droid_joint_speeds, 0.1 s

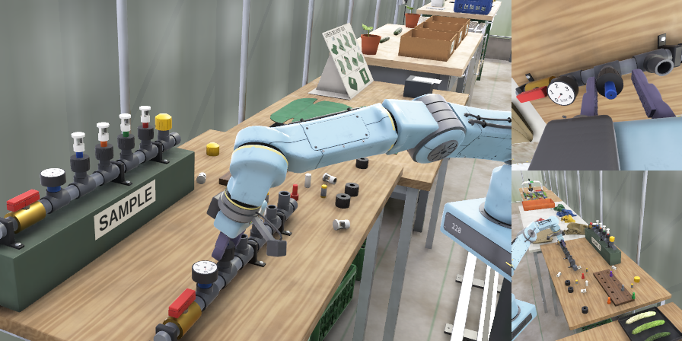R joints -19 72 -35 32 -6 82 30, 809 86 85, 22 -25 -94, -75 -66 0, 46. Torso joints 512. Base. Camera 1078 882 571, -35 -86 -37, -93 36 5

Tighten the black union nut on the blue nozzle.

[0.00, -0.02, 0.03, 0.04, 0.01, -0.07, -0.06, 0.36, 0.000, 0.000, 0.000, 0.00]
